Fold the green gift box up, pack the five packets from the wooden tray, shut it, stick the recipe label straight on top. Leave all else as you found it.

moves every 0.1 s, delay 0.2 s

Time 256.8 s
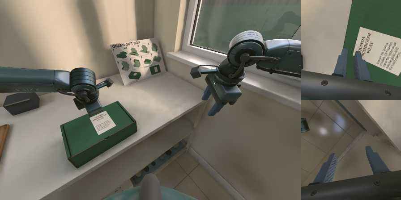C538 R549572333499598521497479598060e615523285 L432586343470588538554548431019e385522287 E500539

L449485467496500497500
L448485467495499497500
L448485468495499497500
L452486470495500498500
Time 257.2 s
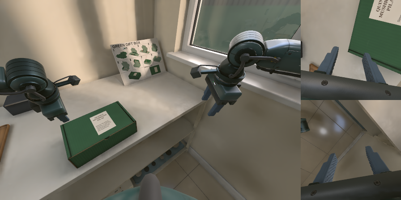C538 R549572333499598521497479598060e615523285 L411579330475591533557541429055e369527262 E500539

L470492481497500499500
L489497493
hold
hold
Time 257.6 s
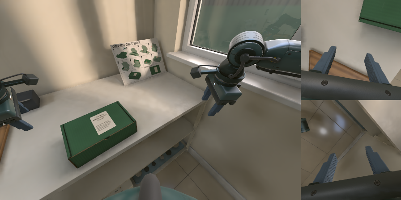C538 R549572333499598521497479598060e615523285 L393574318479594528558535427060e364538242 E500539

hold
hold
hold
hold
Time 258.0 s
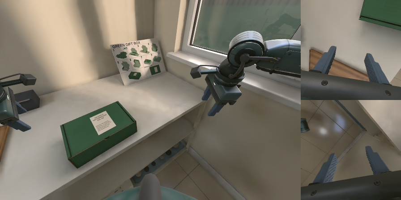C538 R549572333499598521497479598060e615523285 L393574317479594527558535427060e363538242 E500539

hold
hold
hold
hold
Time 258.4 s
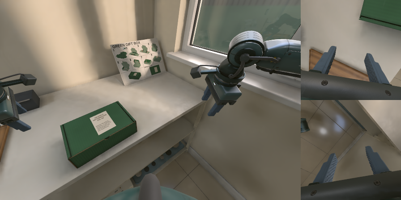C538 R549572333499598521497479598060e615523285 L393574317478594527558535427060e363538242 E500539

hold
hold
hold
hold
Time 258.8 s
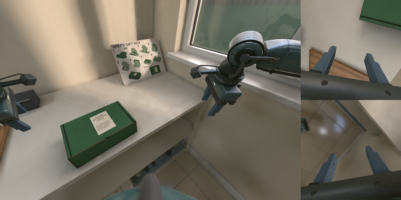C538 R549572333499598521497479598060e615523284 L393574317478594527558535427060e363538242 E500539

done
